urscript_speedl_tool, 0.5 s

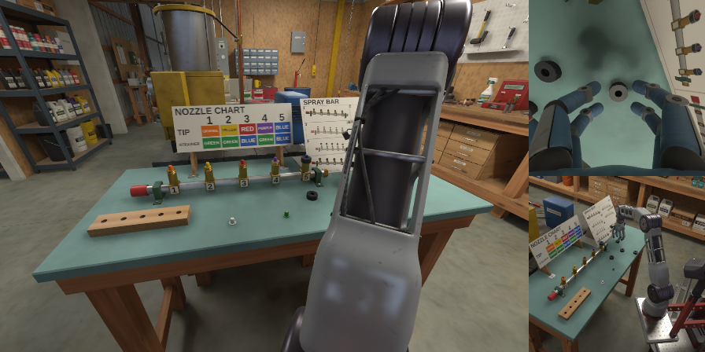R 349 320 653, -1 100 -1, 26 1 97, 43, tips 18 -30 146, 18 30 146, -18 29 147, -18 -29 147. Base. Head -47 27. Camera 366, 0 46 89, 100 0 0

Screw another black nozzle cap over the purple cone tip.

speedl(in_tool([-0.009, 0.003, 0.009, -0.02, -0.01, -0.08]), a=5)
rq_move(167)
set_thumb([0.000, 0.000, 0.000])
set_index([0.000, 0.000, 0.000])
set_middle([0.000, 0.000, 0.000])
set_ring([0.000, 0.000, 0.000])
set_base([0.000, 0.000, 0.000])
set_head([0.00, 0.00])
